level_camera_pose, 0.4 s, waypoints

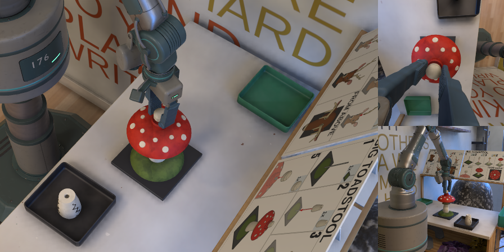R 17 1101 744, 0 100 0, -59 0 80, 30. Camera 1317, 7 84 54, 100 -8 0
R504775436500600500441500580030

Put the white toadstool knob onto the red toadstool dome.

R508776437500600500534500594019
